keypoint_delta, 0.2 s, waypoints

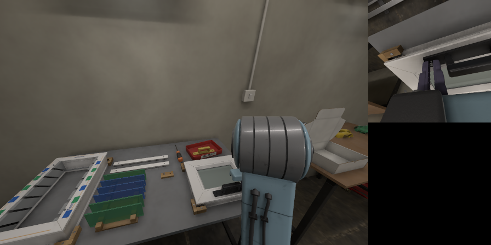R 283 493 408, 0 100 0, -99 0 -10, 7. Camera 557, 0 40 92, 100 0 0

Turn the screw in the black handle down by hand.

R499501500493500500507500502
